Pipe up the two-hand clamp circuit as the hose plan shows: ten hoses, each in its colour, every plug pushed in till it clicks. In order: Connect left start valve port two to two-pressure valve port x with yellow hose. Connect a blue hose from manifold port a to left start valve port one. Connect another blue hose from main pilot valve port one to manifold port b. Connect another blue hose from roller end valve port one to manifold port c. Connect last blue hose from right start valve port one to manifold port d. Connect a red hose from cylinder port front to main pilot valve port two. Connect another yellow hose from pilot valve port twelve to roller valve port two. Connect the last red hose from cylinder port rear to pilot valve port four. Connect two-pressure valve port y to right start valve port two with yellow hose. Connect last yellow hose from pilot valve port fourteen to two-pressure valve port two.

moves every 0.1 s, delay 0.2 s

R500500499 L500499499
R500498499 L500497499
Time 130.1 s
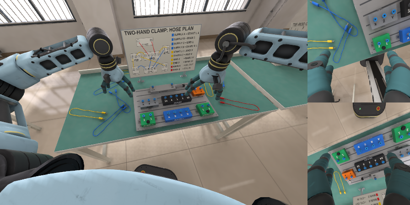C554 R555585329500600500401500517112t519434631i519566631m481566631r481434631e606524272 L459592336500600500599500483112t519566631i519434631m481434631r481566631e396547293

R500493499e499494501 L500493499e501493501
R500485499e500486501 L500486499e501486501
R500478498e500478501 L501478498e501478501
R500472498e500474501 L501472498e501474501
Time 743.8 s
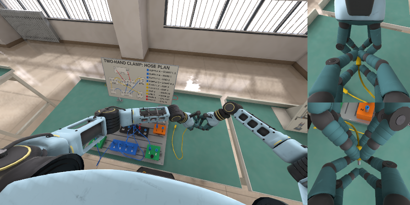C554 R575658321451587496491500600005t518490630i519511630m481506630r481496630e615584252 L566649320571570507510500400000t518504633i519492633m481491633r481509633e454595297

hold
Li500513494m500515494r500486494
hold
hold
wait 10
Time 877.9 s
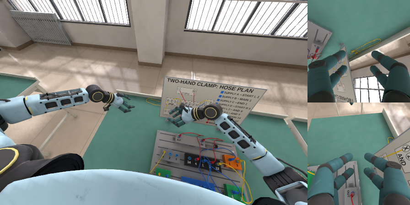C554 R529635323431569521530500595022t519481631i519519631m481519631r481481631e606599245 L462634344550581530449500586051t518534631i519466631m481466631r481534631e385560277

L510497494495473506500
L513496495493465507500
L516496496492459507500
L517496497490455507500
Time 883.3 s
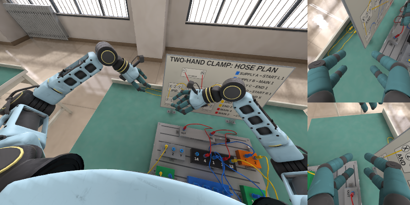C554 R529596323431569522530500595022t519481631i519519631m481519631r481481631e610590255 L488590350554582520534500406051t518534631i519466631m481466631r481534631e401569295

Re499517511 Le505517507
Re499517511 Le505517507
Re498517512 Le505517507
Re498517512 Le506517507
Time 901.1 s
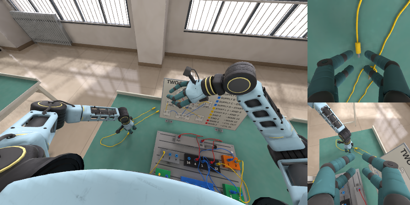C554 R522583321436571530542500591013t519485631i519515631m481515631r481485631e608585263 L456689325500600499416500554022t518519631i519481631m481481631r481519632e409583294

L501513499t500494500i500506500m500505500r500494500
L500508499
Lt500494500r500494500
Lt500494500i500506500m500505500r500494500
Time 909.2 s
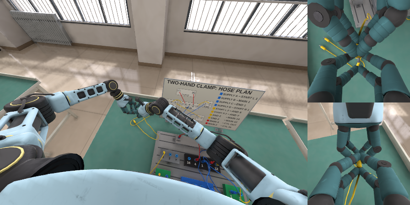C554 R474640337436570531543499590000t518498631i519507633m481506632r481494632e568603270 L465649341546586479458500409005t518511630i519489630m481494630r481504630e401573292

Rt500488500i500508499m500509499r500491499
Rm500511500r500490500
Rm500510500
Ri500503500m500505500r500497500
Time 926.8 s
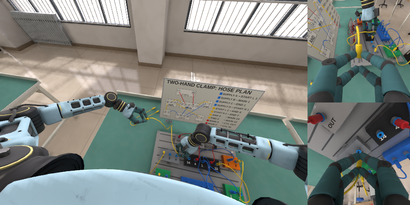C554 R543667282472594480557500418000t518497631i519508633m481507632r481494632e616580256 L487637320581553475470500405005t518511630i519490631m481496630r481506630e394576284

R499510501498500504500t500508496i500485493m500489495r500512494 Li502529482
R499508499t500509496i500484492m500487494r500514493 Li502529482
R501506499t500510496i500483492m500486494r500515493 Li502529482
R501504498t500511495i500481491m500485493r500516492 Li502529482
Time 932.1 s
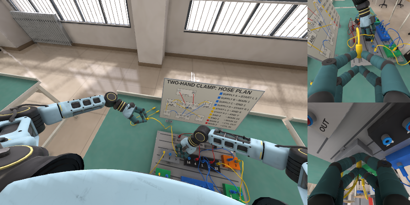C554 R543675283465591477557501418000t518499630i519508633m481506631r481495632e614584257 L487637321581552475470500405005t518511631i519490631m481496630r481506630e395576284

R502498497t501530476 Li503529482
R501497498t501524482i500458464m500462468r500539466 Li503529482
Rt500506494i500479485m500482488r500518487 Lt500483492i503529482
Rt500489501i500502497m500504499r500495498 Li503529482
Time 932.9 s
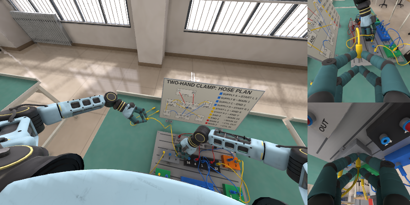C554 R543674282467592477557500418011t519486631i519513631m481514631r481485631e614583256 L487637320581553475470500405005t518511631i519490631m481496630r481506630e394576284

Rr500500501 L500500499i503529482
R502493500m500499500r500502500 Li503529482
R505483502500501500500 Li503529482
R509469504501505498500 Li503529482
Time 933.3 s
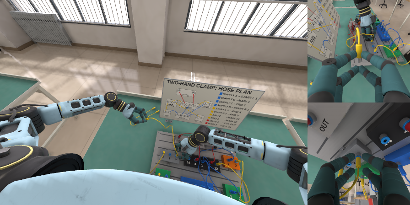C554 R543672282467592477557500418013t519485631i519514631m481516631r481484631e614583256 L487637320581552475470500405005t518511631i519490631m481496630r481506630e394576284

R512459505502512496500 Li503529482
R512456504503523493500 Li503529482
R512460502503534490500 Li503529482
R510467501503543489500 Li503529482
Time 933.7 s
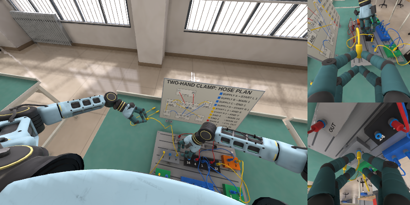C554 R547658285469594486540500409013t519485631i519514631m481515631r481485631e620576252 L487637320581552475470500405005t518511631i519490631m481496630r481506630e394576284

R509474500501547489500e509488487 Li503529482
R507479501500549491500 Li503529482
R506483501498550492500 Li503529482
R504485502497549493500 Li503529482
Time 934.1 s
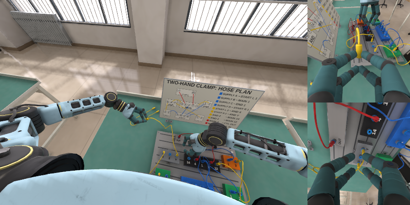C554 R551650286478597502491500400013t519485631i519514631m481515631r481485631e624571246 L487637320581552475470500405005t518511631i519490631m481496630r481506630e394576284

R503486502496549493500 Li503529482
R502486503496549494500 Li503529482
R501487505495550494500 Li503529482
R501487506494550496500 Li503529482
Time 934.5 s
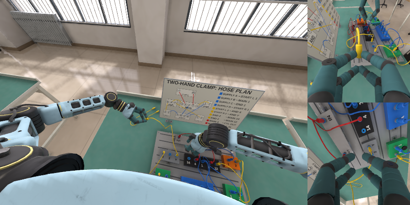C554 R552644287491599508429500429013t519485631i519514631m481515631r481485631e623573247 L487637320581553475470500405005t518511631i519490631m481496630r481506630e394576284

R500487507493549496500 Li503529482
R501486508492549497500e492504517 L506499498501499502500i503529482
R501486510491549498500 L513499497501499505500i503529482
R501486512489549500500 L526498495503498509500i503529482
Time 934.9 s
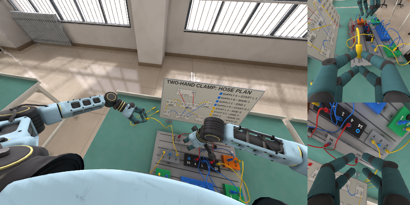C554 R553640290499600503403500476013t519485631i519514631m481515631r481485631e620575252 L488637320581553475470500405005t518511631i519490631m481496630r481506630e394576284

R502486514488548502500 L537498493504496513500i503529482e514494520
R504486515486547504500 L549497492505494518500i503529482
R506486517485546507500 L557496490506493521500i503529482
R508486518484545511500 L562496490506493522500i503529482
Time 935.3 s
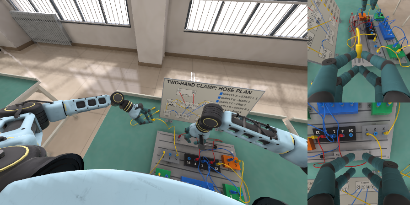C554 R553634294496599489407500536013t519485631i519514631m481515631r481485631e618576256 L499637319573566480474499403005t518511631i519490631m481496630r481506630e399574291

R510487519484544515500 L563496491506492523500i503529482
R512487519484542520500 L562496492506492523500i503529482
R514487519484540524500 L560497492505492523500i503529482
R516488519486538529500 L555497492504493521500i503529482e582491522
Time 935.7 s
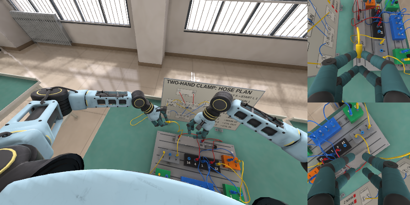C554 R555629301469593478440500580013t519485631i519515631m481515631r481485631e620575253 L521637316553584490482499402005t518511631i519490631m481496630r481506630e420572306

R517489518489536532500 L548498492504493519500i503529482
R517490516493533532500 L537498494503495515500i503529482
R516492513497530529500 L525498495502496511500i503529482
R512494510500524523500 L513499496i503529482
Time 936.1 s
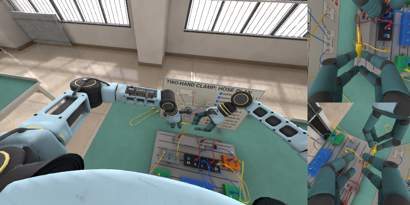C554 R560624309426567490487501599013t519485631i519515631m481515631r481485631e622575243 L540637314529596497491500400005t518511631i519490631m481496630r481506630e446569312

R508496507501518517500 L504499498i503529482
R504497504501511510500 Li503529482
R501499502501505505500 Li503529482
Li503529482
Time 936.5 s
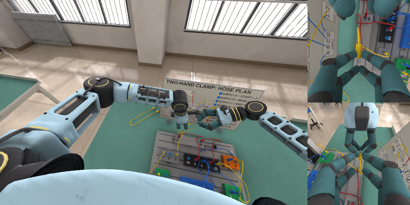C554 R564622312414551507508500600013t519485631i519515631m481515631r481485631e625574236 L542637314526596498492500400005t518511631i519490631m481496630r481506630e452569312

Li503529482
Li503529482
Li503529482
R498499498 Li503529482
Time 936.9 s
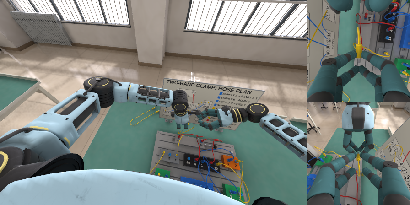C554 R564623313414550507508500600013t519485631i519515631m481515631r481485631e625574236 L542637314526596498492500400005t518511631i519490631m481496630r481506630e452569312

Li503529482
L497500499i503529482
L497500500i503529482
Li503529482
L498499499i503529482
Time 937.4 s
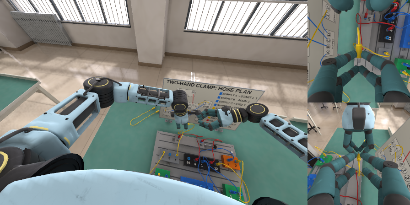C554 R564623312414550507508500600013t519485631i519515631m481515631r481485631e625574236 L542637314526596498492500400005t518511631i519490631m481496630r481506630e452569312

Li503529482
Li503529482
R497500499e500498503 Li503529482
R492504500 Li503529482
R487508500500499499500 Li503529482
R481513500 Li503529482
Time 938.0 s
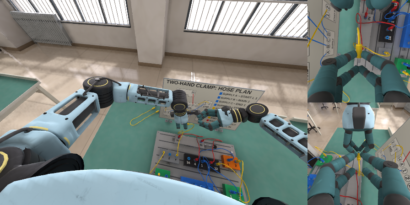C554 R563623312414550507508500600013t519485631i519515631m481515631r481485631e625574236 L542637314526596498492500400005t518511631i519490631m481496630r481506630e452569312

R478515501500498499500 Li503529482
R479513501 Li503529482
R483511500 Li503529482
R487508499 Li503529482
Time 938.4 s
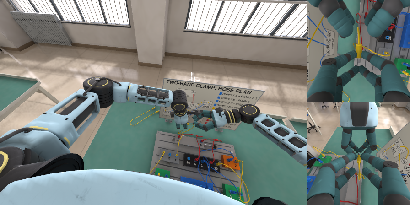C554 R557628313414550506507500600013t519485631i519515631m481515631r481485631e623578239 L542637314526596498492500400005t518511631i519490631m481496630r481506630e452569312

R489507499 Li503529482
Li503529482
R496501499 Li503529482
Li503529482
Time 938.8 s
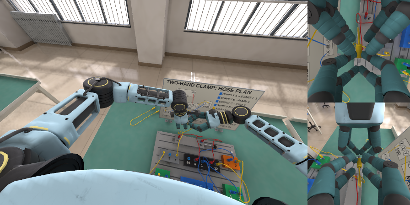C554 R553631313414551505506500600013t519485631i519515631m481515631r481485631e621580240 L542637314526596498492500400005t518511631i519490631m481496630r481506630e452569312

Rt500505500i500495500m500495500r500505500 Li503529482
Li503529482
Rt500505500m500495500r500505500 Li503529482
Rt500505500i500495500m500495500r500505500 Li503529482
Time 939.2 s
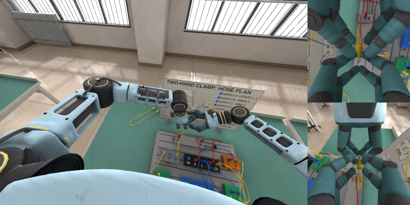C554 R552631313414551505506500600007t519488631i519512631m481512631r481488631e621580240 L542637314526596498492500400005t518511631i519490631m481496630r481506630e452569312

Rt500505500i500495500m500495500r500505500 Li503529482
Rt500505500m500494500r500505500 Li503529482
Rt500505500i500495500m500494500r500506500 Li503529482
Rt500505500i500495500m500493499r500507499 Li503529482
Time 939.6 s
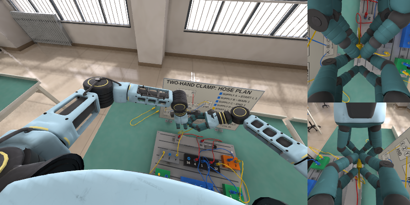C554 R553631313414551505506500600000t519493631i519508631m481509632r481491632e621580240 L542637314526596498492500400005t518511631i519490631m481496630r481506630e452569312

Rt500506500i500494500m500497499r500508499 Li503529482
Rt500503499i500496499m500494498r500506498 Li503529482
Rt500513493i500481490m500479490r500521490 Li503529482
Rt500524484i500464475m500462475r500536475 Li503529482
Rt500533474i500454456m500451455r500548455 Li503529482
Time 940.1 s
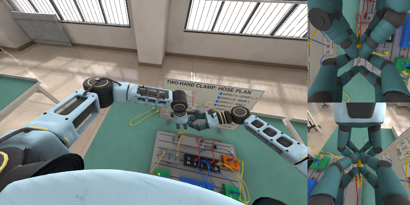C554 R553631313414551505506500600000t519497632i519507633m481509633r481493633e621580240 L542637314526596498492500400005t518511631i519490631m481496630r481506630e452569312

Rt500534473i500453453m500450452r500549452 Li503529482
Li503529482
Rr500548452 Li503529482
Rt500531475i500453455m500453455r500546455 Li503529482
Rt500529479i500456461m500456461r500543461 Li503529482
Rt500527482i500458466m500459466r500540466 Li503529482
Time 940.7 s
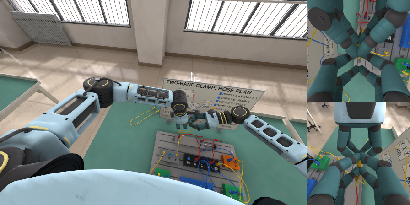C554 R553631313414551505506500600000t519498631i519507633m481506632r481495632e621580240 L542637314526596498492500400005t518511631i519490631m481496630r481506630e452569312

Rt500519487i500466475m500467475r500533475 Li503529482
Rt500503496i500487491m500487491r500512491 Li503529482
Rt500489500i500505498m500506498r500493498 Li503529482
R498500499t500488501i500509499m500509499r500490499 Li503529482
Rt500491501m500509499r500490499 Li503529482
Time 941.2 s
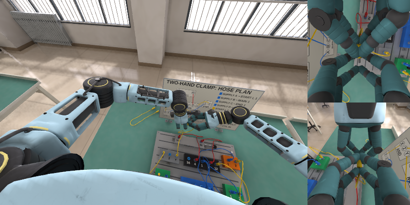C554 R553631313414551505506500600000t519494630i519507631m481508631r481493631e621580240 L542637314527596498492500400005t518511631i519490631m481496630r481506630e452569312

Rr500493500 Li503529482
Rm500502500r500498500 Li503529482
Li503529482
Li503529482
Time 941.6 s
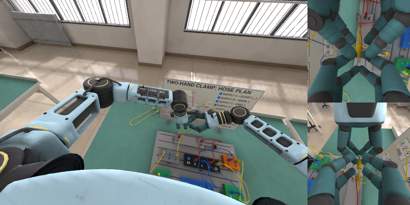C554 R552631313414551505506500600014t519485631i519515631m481516631r481485631e621580240 L542637314526596498492500400005t518511631i519490631m481496630r481506630e452569312

Li503529482
Li503529482
Li503529482
Li503529482
Li503529482
Li503529482
R498499499 Li503529482
Li503529482
Li503529482
Li503528482
R498500499 Li503528482
Li503529482
Li503529482
Li503529482
Li503528482
Li503528482
Li503528482
R500500498t500505500i500495500m500496500r500504500 Li503529482
Li503529482
Rt500505500i500495500m500496500r500504500 Li503528482
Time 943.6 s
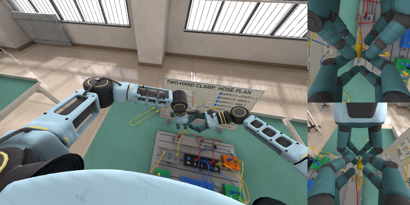C554 R552632313414551505506500600010t519487631i519514631m481514631r481486631e621580240 L542637314526596498492500400005t518511631i519490631m481496630r481506630e452569312

Rt500505500i500495500m500496500r500504500 Li503528482
R498499499500500499500t500505500i500495500m500496500r500504500 Li503528482
Rt500505500i500495500m500496500r500504500 Li502528482
Rt500505500i500495500m500495500r500504500 Li502528482
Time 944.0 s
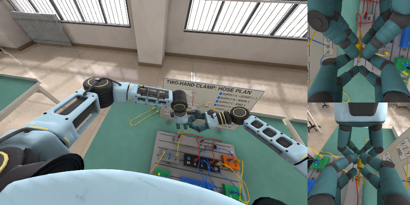C554 R552632313414551505506500600000t519493631i519508631m481510631r481491631e621580240 L542637314526596498492500400005t518511631i519490630m481496630r481506630e452569312

Rt500506500i500494500m500495500r500504500 Li502528482
Ri500493499m500494500r500505500 Li502528482
Rm500493500r500506500 Li502528482
Ri500492498m500497499r500507499 Li502528482
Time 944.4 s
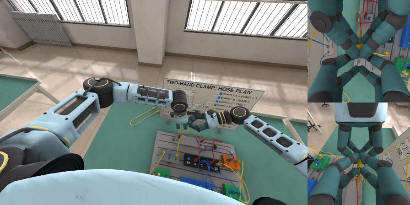C554 R552631313414551505506500600000t519495633i519508633m481509632r481492632e621580240 L542637314526596498492500400005t518511631i519490630m481496630r481506630e452569312

Rt500505498i500493497m500495498r500505498 Li502528482
R498500499t500515492i500477488m500479489r500520489 Li502528482
Rt500527483i500462472m500463474r500536474 Li502528482
Rt500535472i500452453m500452456r500546456 Li502528482
Rt500535471i500452451m500452454r500547454 Li502528482
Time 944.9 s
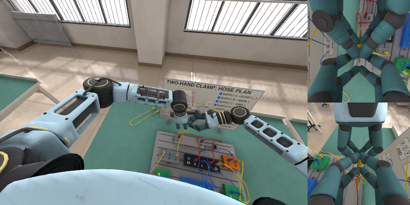C554 R552632313414551505506500600000t519497632i519507633m481508632r481493632e621580240 L542637314526596498492500400005t518511631i519490630m481496630r481506630e452569312

Rt500534472 Li502528482
Rt500533474i500452453m500455458r500544458 Li502528483
Rt500530477i500454458m500457462r500542462 Li502528483
Rt500523484i500461470m500465473r500534473 Li502528483
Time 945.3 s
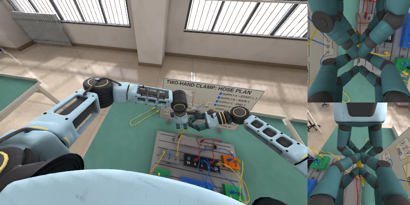C554 R552632313414551505506500600000t519498631i519507633m481506631r481495632e621580240 L542637314526596498492500400005t518511631i519490630m481496630r481506630e452569312

Rt500505495i500484489m500486491r500513491 Li502528483
Rt500489500i500505497m500506499r500494499 Li502528483
Rt500488500i500509498m500509499r500490499 Li502528483
Rm500510500r500490500 Li502528483
Rr500491501 Li502528483
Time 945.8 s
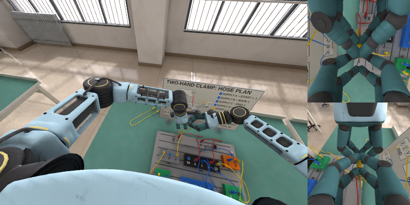C554 R552632313414551505506500600000t519493630i519507631m481508631r481492631e621580240 L542637314527596498492500400005t518511631i519490630m481496630r481506630e452569312

Rm500503500r500497500 Li502528483
Rm500500501 Li502528483
Rm500499500r500501500 Li502528483
Li502528483
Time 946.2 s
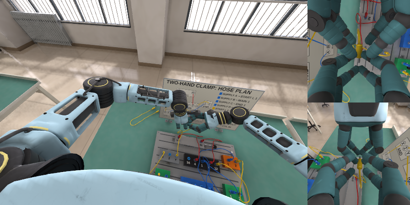C554 R552632313414551505506500600014t519485631i519515631m481515631r481484631e621580240 L542637314526596498492500400005t518511631i519490630m481496630r481506630e452569312

Rm500499500 Li502528483
Rr500501500 Li502528483
Li502528483
Li502528483
R499498499500502501500 Li502528483
R499497499500504501500t500505500i500496500m500495500r500504500 Li502528483
R499498498500504501500 Li502528483
Rt500505500i500495500m500495500r500504500 Li502528483
R499499499t500505500i500495500m500495500r500504500 Li502528483
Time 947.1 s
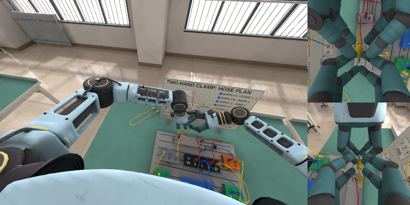C554 R552631313414551508509500600011t519487631i519514631m481513631r481486631e622580239 L542637314526596498492500400005t518511631i519490630m481496630r481506630e452569312

Rt500505500i500495500m500495500r500504500 Li502528483
Rt500505500i500495500m500495500r500504500 Li502528483
Rt500505500i500495500m500494500r500504500 Li502528483
Rt500505500i500495500m500493499r500505500 Li502528483
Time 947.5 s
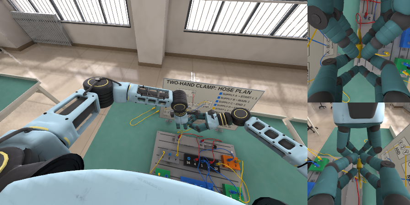C554 R552631313414550509510500599000t519494631i519508631m481509632r481491631e622579238 L542637314526596498492500400005t518511631i519490630m481496630r481506630e452569312

Rt500506500i500494500m500492499r500506500 Li502528483
Rt500505499i500493499m500496498r500507499 Li502528483
Rt500506497i500493497m500492496r500507497 Li502528483
Rt500517491i500476487m500475486r500524487 Li502528483
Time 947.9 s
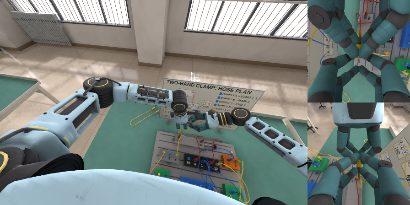C554 R553631313414550509510500599000t519496633i519508633m481508633r481491633e622579238 L542637314526596498492500400005t518511631i519490630m481496630r481506630e452569312

Rt500528482i500461471m500459471r500538472 Li501528483
Rt500535472i500452453m500450453r500547455 Li501528483
Rt500534472m500451453r500547455 Li501528483
Rt500531476i500455459m500456460r500543461 Li501528483
Rt500527480i500458465m500459466r500539468 Li501528483
